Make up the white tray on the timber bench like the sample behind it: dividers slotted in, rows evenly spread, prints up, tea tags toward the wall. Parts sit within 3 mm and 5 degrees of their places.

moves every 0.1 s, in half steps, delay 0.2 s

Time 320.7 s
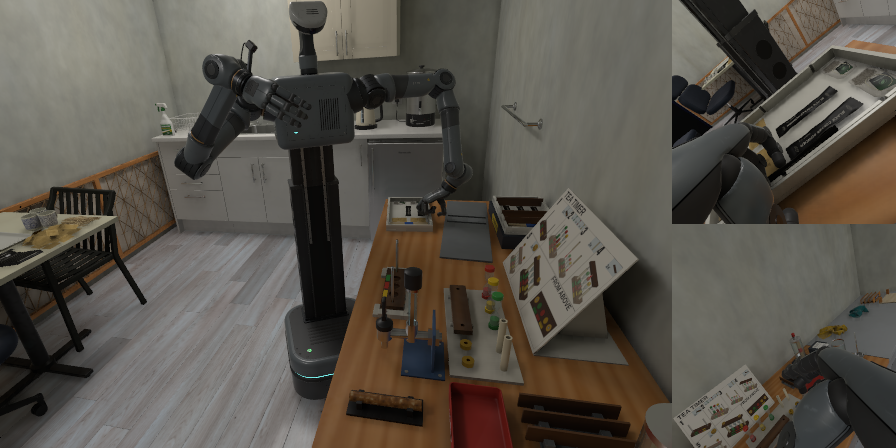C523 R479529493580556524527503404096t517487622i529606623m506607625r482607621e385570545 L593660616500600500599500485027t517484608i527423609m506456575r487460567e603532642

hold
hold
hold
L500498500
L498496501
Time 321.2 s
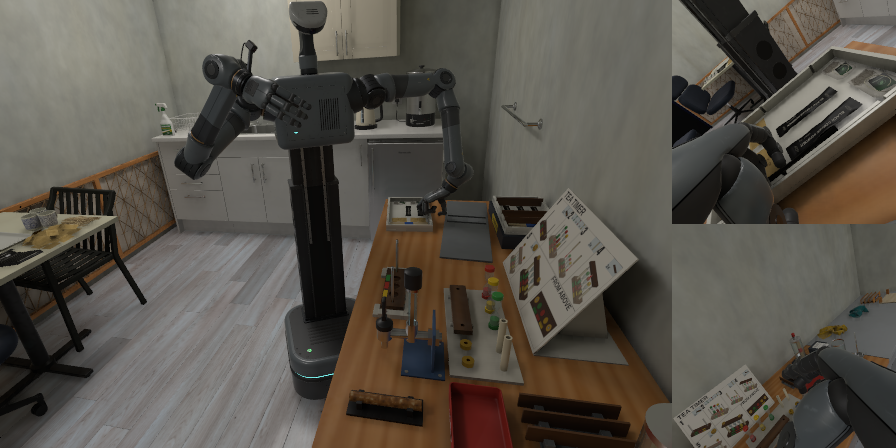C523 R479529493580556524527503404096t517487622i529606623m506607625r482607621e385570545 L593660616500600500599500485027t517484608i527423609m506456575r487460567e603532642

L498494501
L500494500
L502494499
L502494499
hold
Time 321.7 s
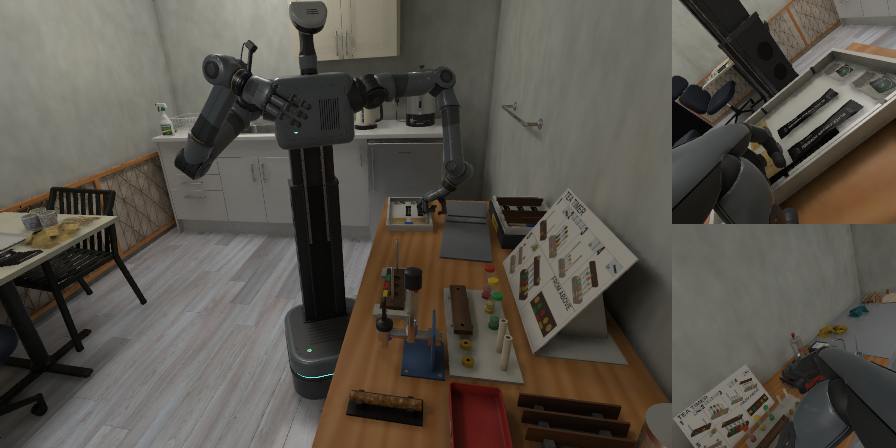C523 R479529493580556524527503404096t517487622i529606623m506607625r482607621e385570545 L593659616500600500599500485027t517484608i527423609m506456575r487460567e603531641

L502498499
L503500501
L504500500
hold
L502500499
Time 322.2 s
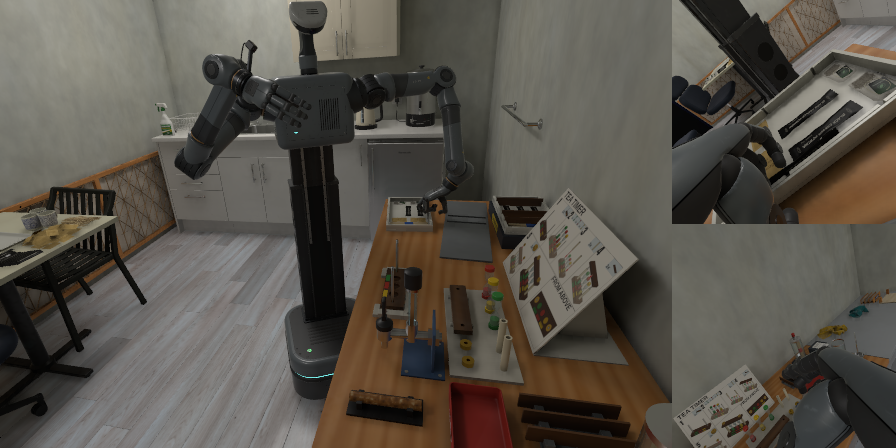C523 R479529493580556524527503404096t517487622i529606623m506607625r482607621e385570545 L594658616500600500599500485027t517484608i527423609m506456575r487460567e603530641

L502500499
hold
hold
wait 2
L502500499
hold
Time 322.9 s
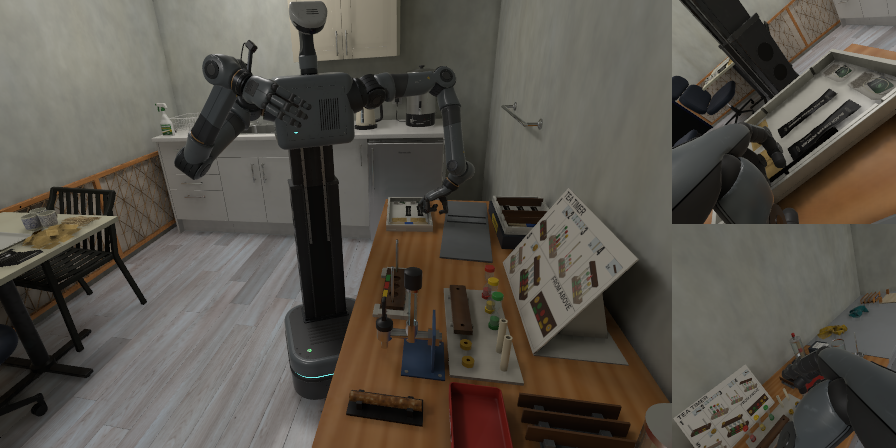C523 R479529493580556524527503404096t517487622i529606623m506607625r482607621e385570545 L594658616500600500599500485027t517484608i527423609m506456575r487460567e603530641

L502502499
L502502499
L503500501
hold
hold
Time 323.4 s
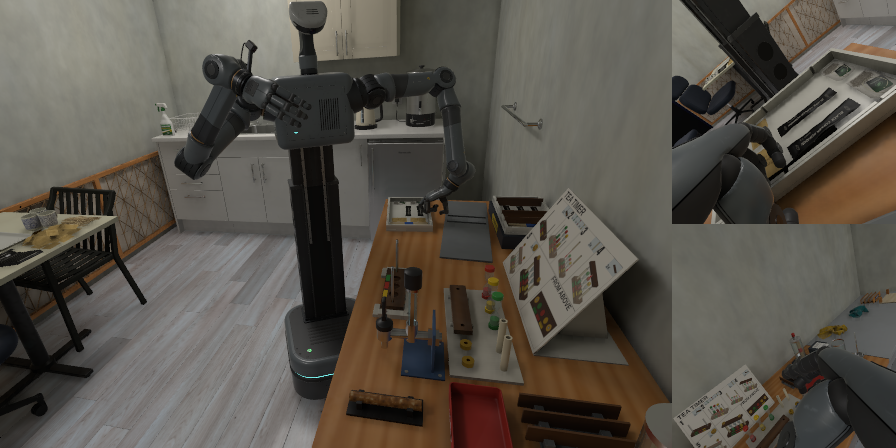C523 R479529493580556524527503404096t517487622i529606623m506607625r482607621e385570545 L595659616500600500599500485027t517484608i527423609m506456575r487460567e603531641

hold
L498500501
L496500500
L492500501
L492500501
L492502501
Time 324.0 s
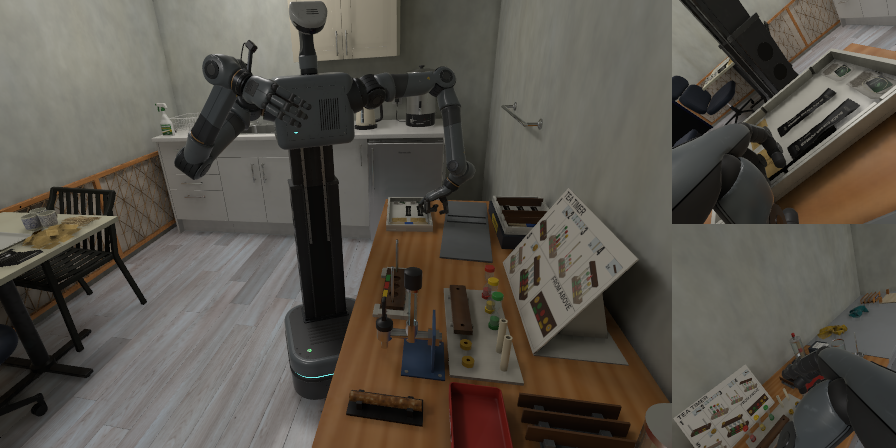C523 R479529493580556524527503404096t517487622i529606623m506607625r482607621e385570545 L594659616500600500599500485027t517484608i527423609m506456575r487460567e603531641

L494504501
L497508503
L499510507
L501510513
L503508516
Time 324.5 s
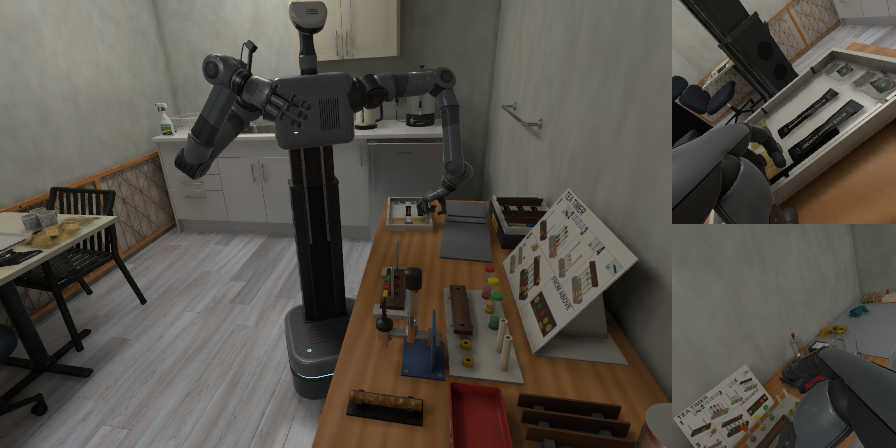C523 R479529493580556524527503404096t517487622i529606623m506607625r482607621e385570545 L593660617500600500599500485027t517484608i527423609m506456575r487460567e603532642

L502504521
L502502521
L503500516
L503500512
L504500505
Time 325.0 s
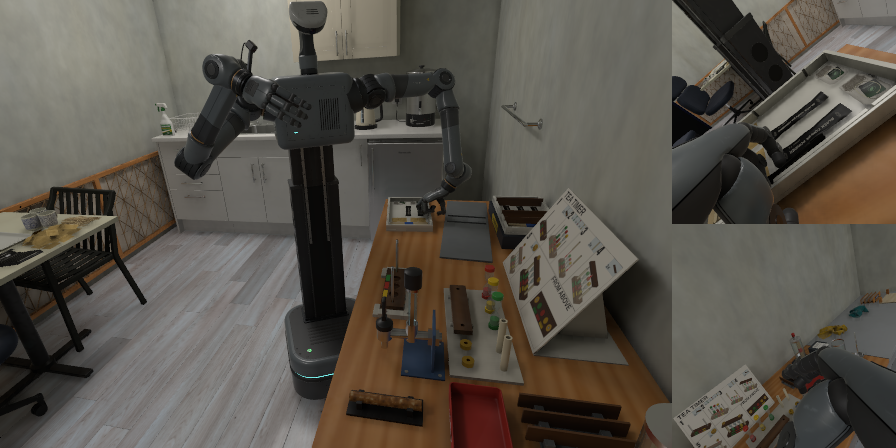C523 R479529493580556524527503404096t517487622i529606623m506607625r482607621e385570545 L593661621500600500599500485027t517484608i527423609m506456575r487460567e602532643

hold
L502500499
hold
L502500504
L501500506
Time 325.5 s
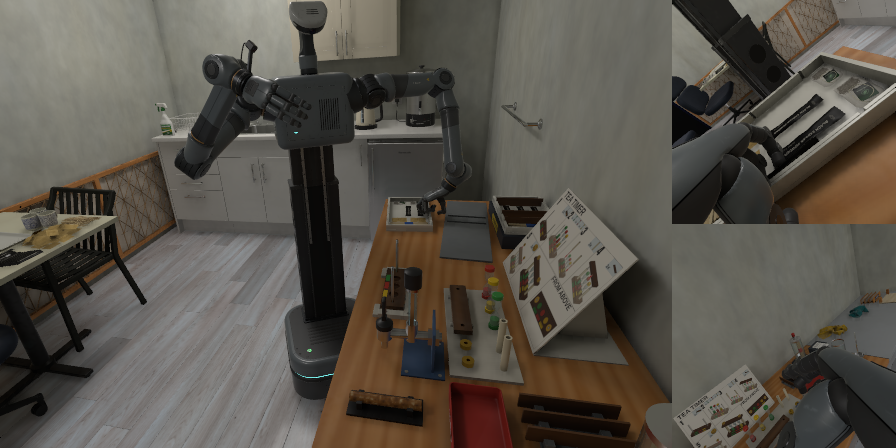C523 R479529493580556524527503404096t517487622i529606623m506607625r482607621e385570545 L594661622500600500599500485027t517484608i527423609m506456575r487460567e602532643

L501500508
L502500510
hold
hold
L500498500
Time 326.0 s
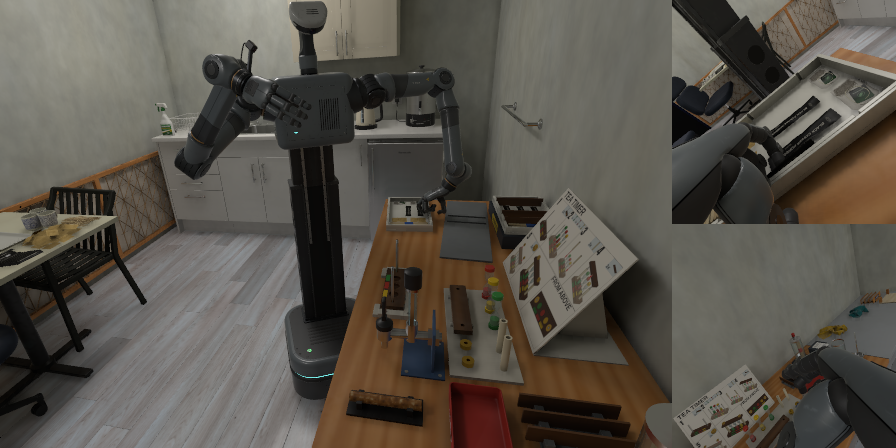C523 R479529493580556524527503404096t517487622i529606623m506607625r482607621e385570545 L595662624500600500599500485027t517484608i527423609m506456575r487460567e602531644

hold
hold
L498500496
L499500492
L498500490
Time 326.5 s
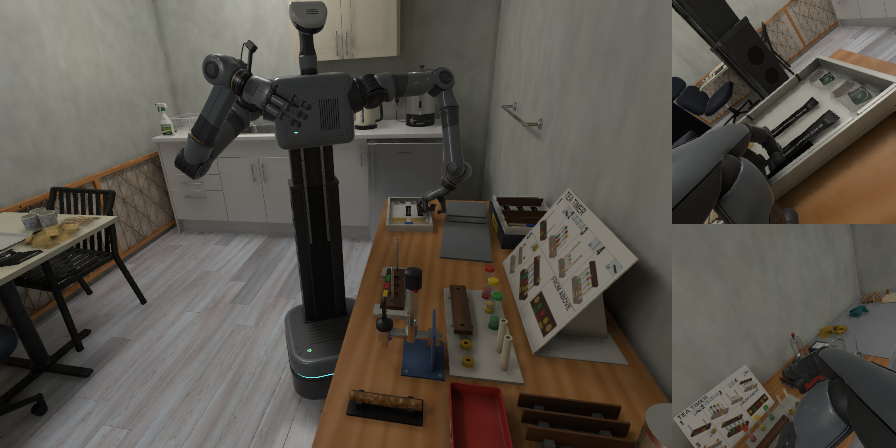C523 R479529493580556524527503404096t517487622i529606623m506607625r482607621e385570545 L595661624500600500599500485027t517484608i527423609m506456575r487460567e602531644

L499500492
hold
L502500499
hold
hold
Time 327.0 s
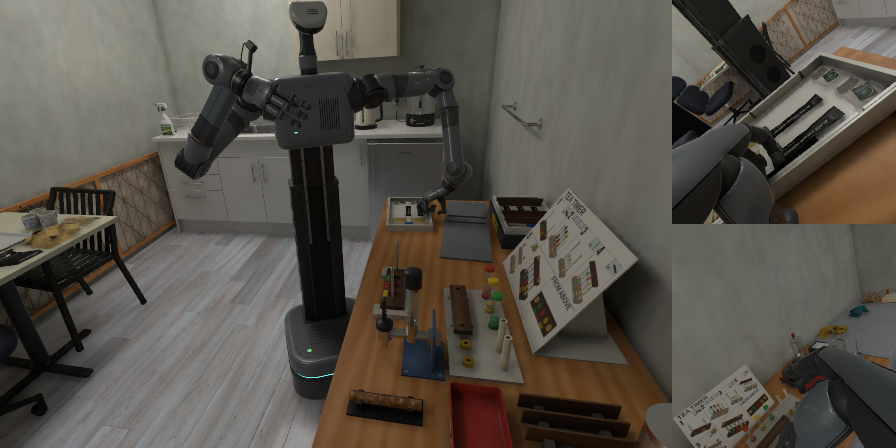C523 R479529493580556524527503404096t517487622i529606623m506607625r482607621e385570545 L594661622500600500599500485027t517484608i527423609m506456575r487460567e602532643

L501500502
L502500506
L502500510
L503500512
L503500512
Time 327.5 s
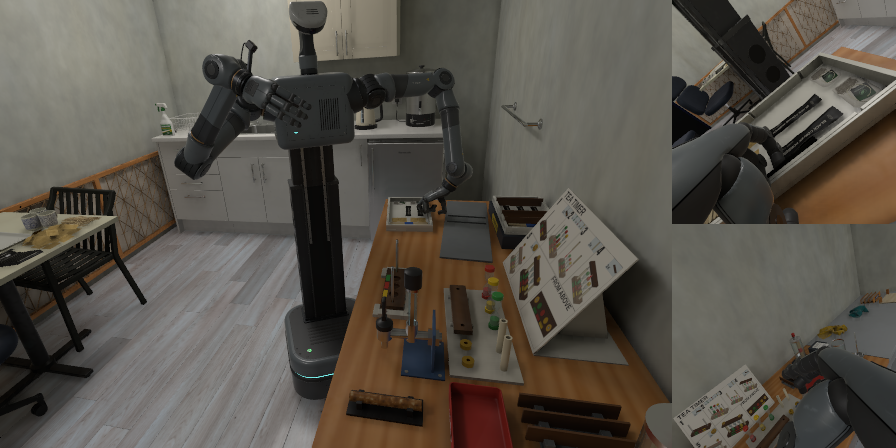C523 R479529493580556524527503404096t517487622i529606623m506607625r482607621e385570545 L595661623500600500599500485027t517484608i527423609m506456575r487460567e602532644

L502498510
L501498506
hold
hold
L498500496
